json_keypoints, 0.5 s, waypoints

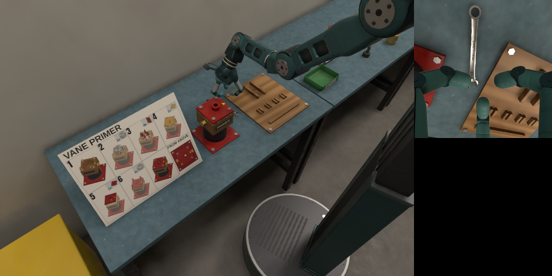R 534 -158 82, 1 -10 -99, -41 -91 9, 34, tips 0 -26 136, 22 13 136, -22 13 136. Base. Camera 96 670 950, 34 -52 -78, -85 -53 -2
{"arm": {"points": [531.9, -146.2, 201.2, 544.8, -133.8, 79.4, 522.4, -182.9, 84.1], "thumb": [0.0, -25.7, 136.2], "index": [21.8, 12.6, 136.4], "middle": [-22.1, 12.7, 136.2]}, "base": [0.0, 0.0, 0.000]}

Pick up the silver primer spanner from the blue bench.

{"arm": {"points": [544.0, -140.9, 183.9, 567.5, -126.3, 64.0, 521.0, -154.5, 63.7], "thumb": [0.0, -25.1, 136.0], "index": [21.5, 12.5, 136.3], "middle": [-22.2, 12.7, 136.1]}}
